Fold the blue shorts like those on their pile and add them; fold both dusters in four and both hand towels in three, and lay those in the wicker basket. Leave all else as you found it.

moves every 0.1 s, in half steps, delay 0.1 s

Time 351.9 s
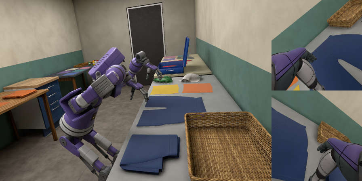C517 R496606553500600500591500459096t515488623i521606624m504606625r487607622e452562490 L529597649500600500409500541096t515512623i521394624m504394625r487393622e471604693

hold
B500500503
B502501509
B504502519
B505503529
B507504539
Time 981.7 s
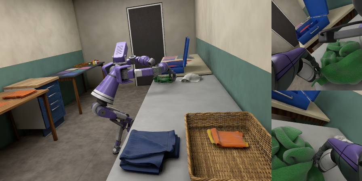C517 R594648815499600500589501546000t515548620i520556624m505554623r488554622e543598733 L549634830500600501467501406000t516459623i521444626m504446625r488451621e483580855

R501460494503494497500r500499500 L497486501503500499500
R502462492503494497500t500491504i500500501m499502502r500498500 L499484502503500499500
R500476496t500494504i500497501m499498502r500495500 L499488502
Ri500496500r500495500
R500500500t500501501i500495499m500496500r500498500
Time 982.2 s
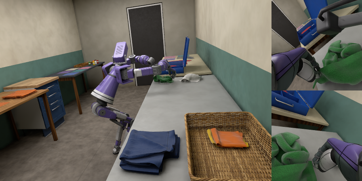C517 R594640813501600503586498550000t515542624i521554626m504553626r488550622e543595730 L548631830501600503467503406000t516459623i521444626m504446625r488451621e483578855

Rt501507498i499493498m501497499r500502500
Rt502515494i499490496m501496497
R501500498500496500500t501511495i499493497m500498498r500503500
R499500497500492500500t501505498i499496498m500500499
R498500495500490500500t500493501i500506500m500507501r500507500
R498500495500488500500m500504501r500505500 L501502498
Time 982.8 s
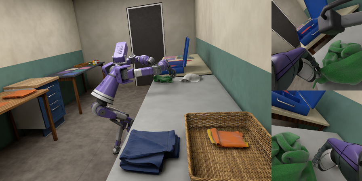C517 R594640813501600502585498553000t515544623i521552625m504551624r488552622e543595729 L548631830501600503467503406000t516459623i521444626m504446625r488451621e483578855

R498502495498488499500t500491501i500506500m500508501r500507500
R499502497498488499500t500495500m500503500r500503500 L498502499497500501500
R499500497499488502500t500494500i500505500m500506500r500506500
R500500496499488502500m500503500r500503500
R499500493500488500500t501494500i500505500m500506500r500506500 L501500498
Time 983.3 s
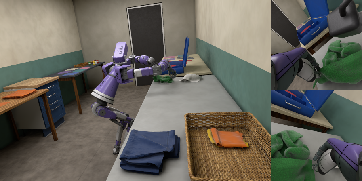C517 R594640812500600502579499562010t514534624i521560625m504559625r488560622e543596727 L548631830500600502467502406000t516459623i521444626m504446625r488451621e483578855

R498500495500488500500t501497500i500503500m500503500r500503500 L501502498
R497500497500488500500t500495500i500505500m500506500r500506500
R497500497500488500500t500498500i500503500m500503500r500502500
R498500495500490500500t500494500i500506500m500506500r500506500 L501500498498500499500
R498502495498490499500t500498500i500503500m500503500r500502500 L499500497
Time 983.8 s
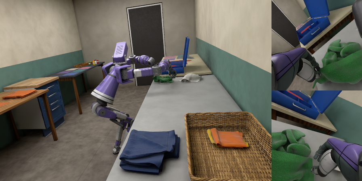C517 R593640811500600501571499570023t515528624i521566625m504566625r488567622e543596725 L548631830500600502467502406000t516459623i521444626m504446625r488451621e483578855

R500502496497488501500t500494500i500505500m500506500r500506500
R500500496499488502500t500498500i500501500m500502500r500502500 L500502500499500502500
R498500495500488500500t500493500i500505500m500506500r500506500 L500502500
R498500495500488500500t500489500i500510500m500509500r500510500
R499502497500492500500t500489500i500511500m500510500r500510500
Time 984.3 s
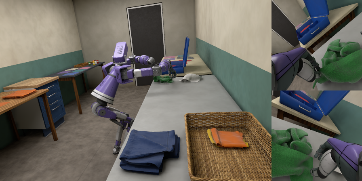C517 R593640809500600500564500577035t515522624i521572625m504572625r488573622e543597724 L548632829500600500467500406000t516459623i521444626m504446625r488451621e483579855

R499506497i500507500 L501502498
R496514498 L499504497
R496520498 L500504496
R495524498 L499504497
R495526498 L500504496
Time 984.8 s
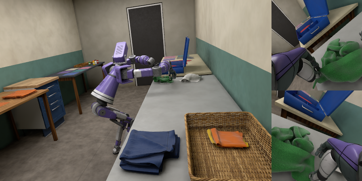C517 R592642809500600500561500579055t515512624i521582625m504582625r488582622e543598723 L548632829500600500467500406000t516459623i521444626m504446625r488451621e483579855

R496520498 L499504497
R498514499 L499502497
hold
hold
hold
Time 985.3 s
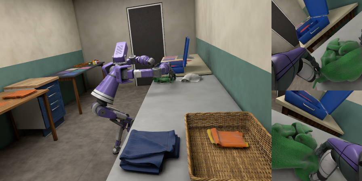C517 R591647808500600500561500579055t515511624i521582625m504582625r488582622e543600722 L547633828500600501467501406000t516459623i521444626m504446625r488451621e483579854

R500502500
R500504500
R500506500
R500508500
R500508500
R500508500
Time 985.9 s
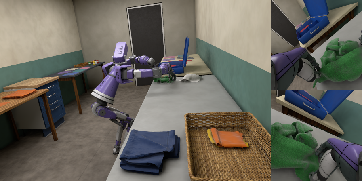C517 R591648808500600500561500579055t515512624i521582625m504582625r488582622e543601722 L547633828500600500467500406000t516459623i521444626m504446625r488451621e483579854

R500508500
R501508498
hold
R501508498
Rt500499501
R500508500
hold
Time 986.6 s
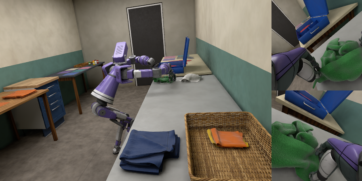C517 R591649808500600500561500579055t515512624i521582625m504582625r488582622e543601722 L547633828500600501467500406000t516459623i521444626m504446625r488451621e483579854

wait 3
Rt501499500
hold
hold
R499510497500500500500
R501510498497500501500
R501508498494500504500t501499500
R500508500494500504500
R500508500496500505500
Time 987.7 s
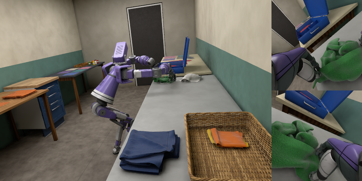C517 R591649808499600498561502579055t515512625i521582625m504582625r488582622e543601723 L547633828500600501467501406000t516459623i521444626m504446625r488451621e483579854

hold
hold
R498510499
hold
Ri500501500
L500502500
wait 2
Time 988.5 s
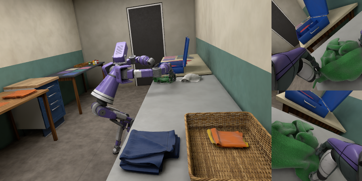C517 R591649808497600497561504579056t515511624i521582625m504582625r488582622e543601725 L547633828500600501467501406000t516459623i521444626m504446625r488451621e483579854

Rm500501501
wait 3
R501510498500500500500t500499500
Rt500501500i500499500m500499500r500497500
Rt500507500i500496500m500498500r500494500
Rt500514499i500493500m500496499
Rt501516498i500491499m500495499
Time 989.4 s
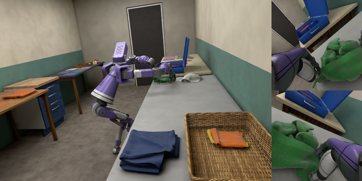C517 R591649808498600497561503579053t515513624i521581625m504581625r488578622e543601724 L547633828500600500467500406000t516459623i521444626m504446625r488451621e483579854

Rt501517497i500490499m500494499r500496500
Rt501510499m500494500r500495500
R498508499t500504500
R498508499t500497501i500500501m500499500r500499500
Rt499491502i500504501m500502501r500503500
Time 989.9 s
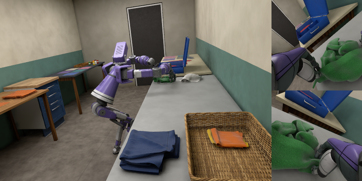C517 R591649808498600497561504579027t516530623i521570624m504573624r488572622e543601724 L547633828500600501467500406000t516459623i521444626m504446625r488451621e483579854

Rt499488502i500506501m500503501r500505500
Rt500488502i500507501m500503501
Rt500489501i500506501m500503501
Rt500491500
Rt500493500i500504500m500501500
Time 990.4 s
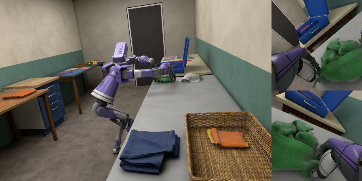C517 R591649808497600497561504579042t515518624i521575625m504576626r488577622e543601724 L547633828500600501467501406000t516459623i521444626m504446625r488451621e483579854

Rt500497500i500502500m500499499r500499500
Rt501506500i500498500m500498499r500493500
Rt501513498i500494499m500496499
Rt502521497i500490499m500495499
Rt502525494i500487497m500493498
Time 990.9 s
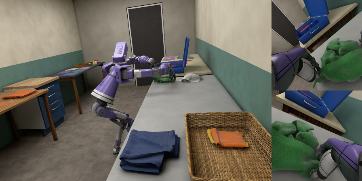C517 R591649808497600497561504579036t515522623i521572625m504574625r488571622e543601724 L547633828500600501467501406000t516459623i521444626m504446625r488451621e483579854

Ri500490498m500494499r500498500
Rt501510498i500493499m500494500r500496500
R500508500t500500501i500497500r500495500
Rt499495503i500500501m500498501r500495500
Rt499494503r500495500
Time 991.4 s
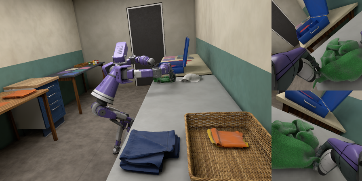C517 R591650808497600497561504579008t517541620i521562623m504566624r488566622e543601724 L547633828500600501467501406000t516459623i521444626m504446625r488451621e483579854

Rt499493502i500501501
R499510497t499492502i500503501m500501500r500501500
Rt499489503i500505502m500502501r500505500
Rt499488503i500506502r500506500
Rt499490503i500505502m500500501r500502500
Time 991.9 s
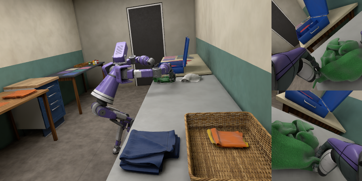C517 R591649808498600497561504579015t515535622i521563624m504567625r488566622e543601724 L547633828500600501467501406000t516459623i521444626m504446625r488451621e483579854

Rt500491503m500499500
R501510498t500495502i500502501r500497500
Rt500503500i500498500m500497499r500494500
Rt501510497i500494498m500496498r500494500
R499510497t501511497i500493498m500496499
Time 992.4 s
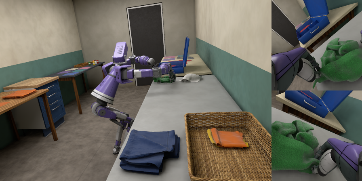C517 R591649808497600497561504579016t515532623i521562625m504565625r488562622e543601724 L547633828500600501467501406000t516459623i521444626m504446625r488451621e483579854

Rt501513496i500493498m500496499
Rt501513496i500493498m500496499r500499500
Rt502515494i500491497m500495498r500499500
R500508500t502516494i500491497m500495498r500498500
Ri499490497
Rm501495499
R500510500t502516494r500498500
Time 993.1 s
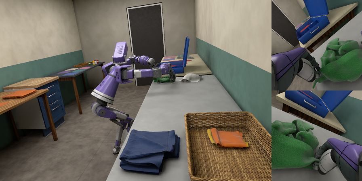C517 R591649808497600497561504579004t516540622i521558624m504561624r488559622e543601724 L547633828500600501467501406000t516459623i521444626m504446625r488451621e483579854

Ri500489496m500494498
Rt502517493m500494498r500498500
hold
hold
R500508500
Rm500494498
Ri499488496
R498510499
Rt502518493r500499500
Rm500494498
hold
R500510500i499487495m501493497r500499500
Rt502519492
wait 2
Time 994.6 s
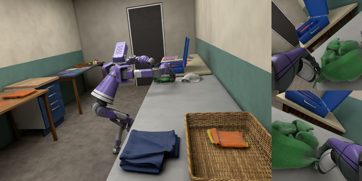C517 R591649808497600497561504579003t516541622i520558624m505560625r488555622e543601724 L547633828500600501467501406000t516459623i521444626m504446625r488451621e483579854

R501506498 L502500501
R501502498500500500500 L502498501
R501496498501502498500 L502496501500502500500
R500486500m500493498 L500494500
R500474500503502497500 L500492500501504498500
R498466499504502495500 L501490503501504498500
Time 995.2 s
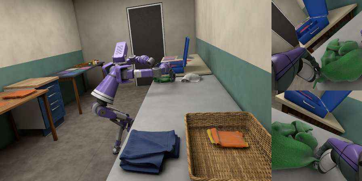C517 R591647808498600498562503578003t516541622i520558625m504559625r488555622e543600724 L547632828500600501466501406000t516459623i521444626m504446625r488451621e483579855

R499464497504504495500i500486495r500499500 L501488503503504499500
R502462496505504498500m500494497 L501486503503504499500
R501460498505504498500 L501484503503504499500
R499462497503504497500 L501484503503504499500
R499462497503504497500m500493498 L501482503503506497500
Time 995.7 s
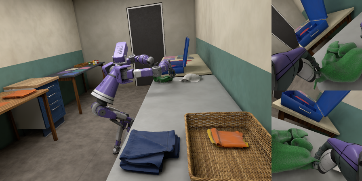C517 R591637808501600502564497576002t516541622i521558625m504558624r488554622e542597721 L548628829501600503462503408000t516459623i521444626m504446625r488451621e482577855

R500462496505504498500 L501480503503508497500
R501464494505506498500 L504478502503510497500
R501464494505506498500t502520492i499485495r500499500 L504478502505510498500
R500464496505504498500 L504478502505510498500
R500462496505504498500t502521491 L503476503504508495500e489480504
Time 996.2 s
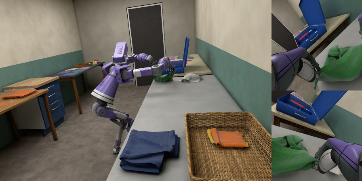C517 R591628807504600507568493573002t516541623i521558625m504558625r488553622e542594718 L548623829504600506455507411000t516459623i521444626m504446625r488451621e481574856

R499464493503504497500i499484494m501492497r500499500 L503474503504508495500
R500462491503504497500r500499500 L503474503505508498500
R500464491505504498500t502522491 L505474502505510498500
R500464491505504498500r500499500 L505472504503510497500
R500464491505506498500 L505470504503510497500
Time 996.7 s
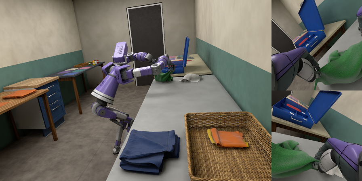C517 R591618805506599511570488570002t515541623i519558626m505557625r488552622e541591716 L550616830507599510448513416000t516459623i521444626m504446625r488451621e479570856

R500462491505506498500t503522490m500492496 L505468504503508497500
R501464489505504498500i500483493r500499500 L507466503506508496500
R499464488503504497500 L506466505506508496500
R499464488503504497500 L506466505503508497500
R500466491505504498500t503522490 L505466504503508497500
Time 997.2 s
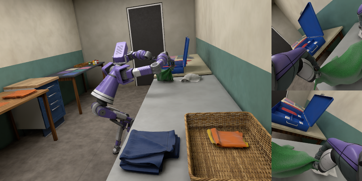C517 R591608802509599515573483566002t515541623i519558626m504558626r488551622e540588713 L551607832511598514442517420000t516459623i521444626m504446625r488451621e476567857

R500470491504504500500e495484491 L505470502503508497500e488482501
R500476491503504499500 L505476502503506497500
R501484494 L504482502503504499500
R499492497 L502488501
R500496500
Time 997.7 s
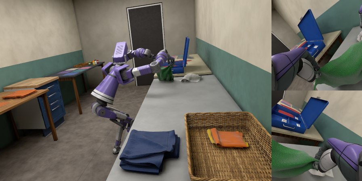C517 R591602800510598517575481564002t515541623i519558626m504558626r488551622e539585711 L552601832513598516438520424000t516459623i521444626m504446625r488451621e474563857

hold
R500500500
hold
hold
hold
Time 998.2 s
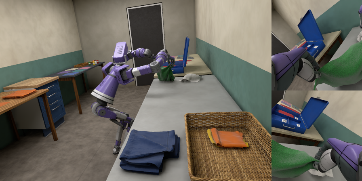C517 R591602800510598517574481564002t515541623i519558626m504558626r488551622e539585712 L552600832513598516438520424000t516459623i521444626m504446625r488451621e474563857

hold
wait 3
R500494500503502499500 L502494501500502500500
R499488497 L501488503501504498500
R497474497502502496500 L502476505503504497500
R497462497502504495500 L503466508504506495500
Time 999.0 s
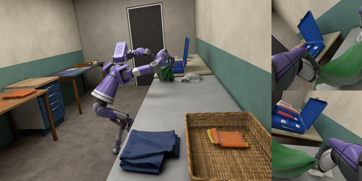C517 R591600800511598518575480563002t515541623i519558626m504558626r488551622e539585711 L553599833514598516437521425000t516459623i521444626m504446625r488451621e474563857

R496448494505506494500 L505452509504508495500
R497440492505506494500 L506442511505510494500
R495436491506506492500 L508436512507510494500e480474500
R496434494506506492500m500491496 L508436512508512493500e486484502
R496432494506508492500 L506436511508512493500e493496506
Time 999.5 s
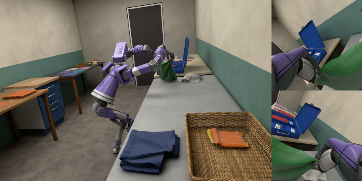C517 R591586798518596522576472558002t515541623i519558626m504558626r488551622e538580711 L555585836520596519432528432000t516459623i521444626m504446625r488451621e471558858

R496434494506508492500 L505436513506512492500e492496507
R498434495508508493500 L507434514506510492500e497498503
R497434497508506493500 L508434512508510493500e497498501
R496434498506506492500 L507438510507510494500e499496497
R496432498504506491500 L507434510506510492500e502496496
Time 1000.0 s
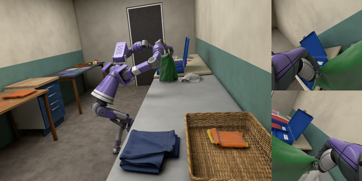C517 R590568797526593526578463551001t515541623i519558626m503558626r488551622e537574712 L557567839528593523428537441000t516459623i521444626m504446625r488451621e469557858

R496436498503504493500 L507436510506508492500e501494494
R498434499504502491500 L508436510506506492500
R499436497502504490500 L507434510504506491500
R498432499502504490500 L507434510503508493500
R497434501504504491500e496480527 L506436511505508494500e501488483
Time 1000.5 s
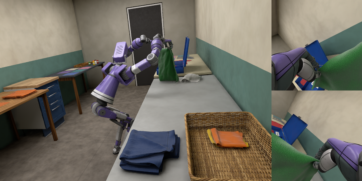C517 R590549797535589528576455547001t515541623i519558626m503558626r488551622e534565717 L559548842537590525427544449000t517458623i521444626m504446625r488451621e468553855

R497434501504504491500 L506434511506506492500e504490482
R498436499504504491500 L507436508506506492500
R499434497504504491500e490474526 L506436507504506491500
R498438499504502491500e494480532 L505436509504506491500
R497440501503502493500 L507438510506506492500
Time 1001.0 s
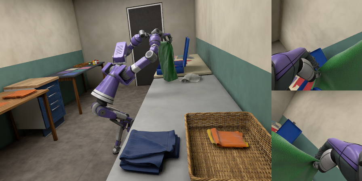C517 R590533797542586530574449543001t515542623i519558626m503558626r488551622e533560723 L561533844544586526427551454000t517458623i521444626m504446625r488451621e469550851

R500448500503504493500 L506446507505506494500
R498458499503504493500 L505458504502504495500
R500470500 L503470503502502495500
R500482500 L501482503502502496500
L501492503
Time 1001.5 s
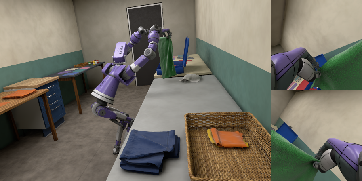C517 R589521797547583531572444540001t514542623i519558626m503558626r488551622e530554729 L562521846549583527428556459000t517458623i521444626m504446625r488451621e469546844

R500498500
L501500498
hold
hold
hold
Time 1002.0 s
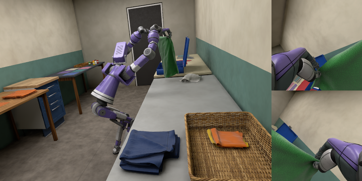C517 R589521797547583531572444540001t514542623i519558626m503558626r488551622e529553729 L562521846549583527428556459000t517458623i521444626m504446625r488451621e469545843

hold
hold
hold
hold
hold
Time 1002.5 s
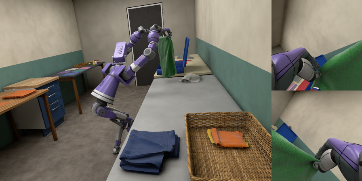C517 R589521797547583531572444540001t514542623i519558626m503558626r488551622e529553729 L562521846549583527428556459000t517458623i521444626m504446625r488451621e469545843

hold
hold
hold
hold
hold
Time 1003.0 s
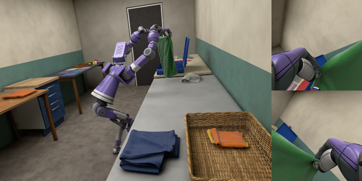C517 R589521797547583531572444540001t514542623i519558626m503558626r488551622e529553729 L562521846549583527428556459000t517458623i521444626m504446625r488451621e469545843

hold
hold
hold
hold
hold
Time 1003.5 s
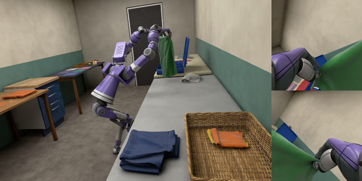C517 R589521797547583531572444540001t514542623i519558626m503558626r488551622e529553729 L562521846549583527428556459000t517458623i521444626m504446625r488451621e469545843

hold
hold
hold
hold
hold
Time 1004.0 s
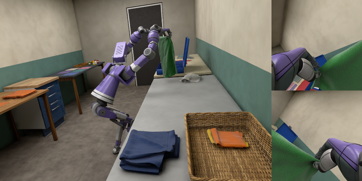C517 R589521797547583531572444540001t514542623i519558626m503558626r488551622e529553729 L562521846549583527428556459000t517458623i521444626m504446625r488451621e469545843

hold
hold
hold
hold
hold
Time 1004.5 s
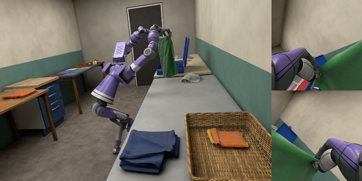C517 R589521797547583531572444540001t514542623i519558626m503558626r488551622e529553729 L562521846549583527428556459000t517458623i521444626m504446625r488451621e469545843

hold
hold
hold
hold
hold
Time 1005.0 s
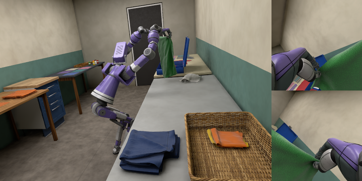C517 R589521797547583531572444540001t514542623i519558626m503558626r488551622e529553729 L562521846549583527428556459000t517458623i521444626m504446625r488451621e469545843

hold
hold
hold
hold
hold
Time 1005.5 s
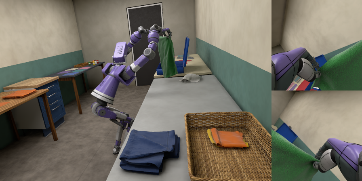C517 R589521797547583531572444540001t514542623i519558626m503558626r488551622e529553729 L562521846549583527428556459000t517458623i521444626m504446625r488451621e469545843

hold
hold
hold
hold
hold
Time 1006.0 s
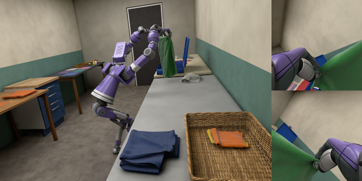C517 R589521797547583531572444540001t514542623i519558626m503558626r488551622e529553729 L562521846549583527428556459000t517458623i521444626m504446625r488451621e469545843

hold
hold
hold
hold
hold
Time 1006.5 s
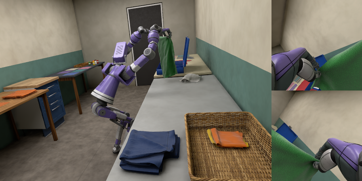C517 R589521797547583531572444540001t514542623i519558626m503558626r488551622e529553729 L562521846549583527428556459000t517458623i521444626m504446625r488451621e469545843

B500499498
B499496495
B499492492
B499488488
B498485484
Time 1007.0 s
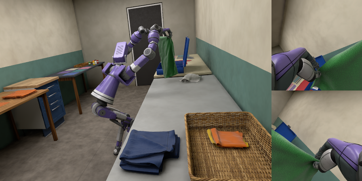C517 R591521792547583530573444539001t514542623i519558626m503558626r488551622e529553727 L564521842550583526427556460000t517458623i521444626m504446625r488451621e470545841

B497482481
B497478478
B497476475
B496474472
B496471469
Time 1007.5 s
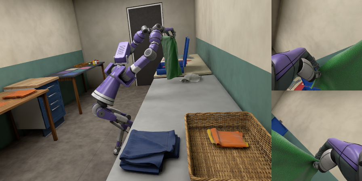C517 R597521768550583526576444533001t514542623i519558626m503558626r488551622e530553709 L574521820551583522424556466000t517458623i521444626m504446625r488451621e479545828

B496469467
B495466464
B494465463
B494463461
B494461459
